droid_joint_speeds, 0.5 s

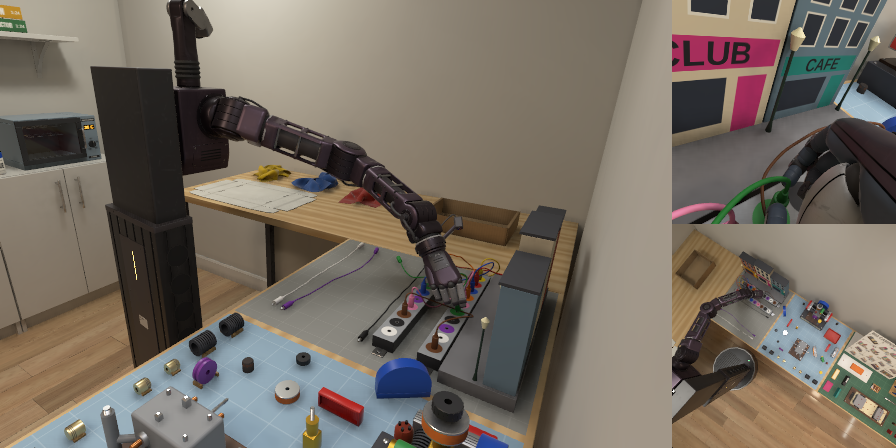R joints 63 52 120 53 -84 -31 40, 133 -794 49, 25 -31 -92, -76 -64 1, 8, tips 15 25 90, 15 54 92, 6 37 63, -9 34 55, -18 33 50. Torso joints 663. Base. Camera -612 -1045 490, 74 58 -35, 63 -78 3

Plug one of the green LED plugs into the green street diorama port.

[-0.14, 0.16, -0.16, -0.43, -0.32, -0.42, 0.19, 0.90, 0.000, 0.000, 0.000, 0.000, 0.000, 0.000, 0.000, 0.000, 0.000, 0.000, -0.002, 0.001, 0.000, 0.000, 0.000, 0.000, 0.000, 0.000, 0.000]
